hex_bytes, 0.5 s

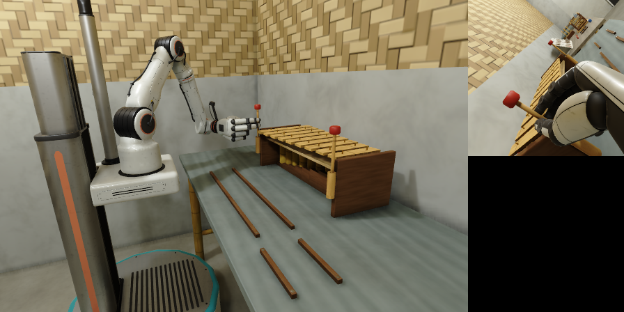R 95 216 1248, 100 -1 6, 6 -2 -100, 3, tips 22 55 176, 34 79 177, 10 79 177, -15 61 80, -31 59 72. Base. Camera 434, -1 29 96, 100 4 0

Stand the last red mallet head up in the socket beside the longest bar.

7A27FE8007FD80A7FFFFF7DE6A189981C8A283B81389C84D800800800800800800800800800
